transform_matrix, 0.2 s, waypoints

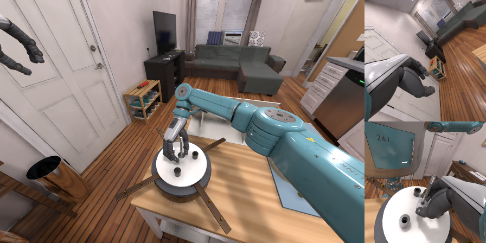R 442 6 168, -35 -26 -90, -63 78 1, 30, tips 15 24 125, 21 69 126, 4 69 125. L 507 388 463, 34 1 -94, -94 -5 -34, 33, tips 15 -23 124, 21 -71 125, 4 -71 125. Base. Head 0 39. Camera 174 1 543, 78 0 -63, 0 -100 0
right matrix: -0.699 -0.625 -0.348 0.442 -0.568 0.780 -0.262 0.006 0.435 0.015 -0.900 0.168; gripper: 0.030; thumb: 0.015 0.024 0.125; index: 0.021 0.069 0.126; middle: 0.004 0.069 0.125
left matrix: 0.052 -0.938 0.341 0.507 -0.999 -0.051 0.012 0.388 0.007 -0.342 -0.940 0.463; gripper: 0.033; thumb: 0.015 -0.023 0.124; index: 0.021 -0.071 0.125; middle: 0.004 -0.071 0.125
base: 0.000 0.000 0.000
head: 0.000 0.681

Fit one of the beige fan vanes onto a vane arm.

right matrix: -0.702 -0.625 -0.341 0.443 -0.565 0.780 -0.268 0.004 0.434 0.005 -0.901 0.168; gripper: 0.025; thumb: 0.015 0.029 0.125; index: 0.021 0.066 0.125; middle: 0.004 0.066 0.125
left matrix: 0.044 -0.939 0.340 0.507 -0.999 -0.042 0.011 0.387 0.004 -0.340 -0.940 0.464; thumb: 0.015 -0.022 0.125; middle: 0.003 -0.070 0.125
head: -0.013 0.696
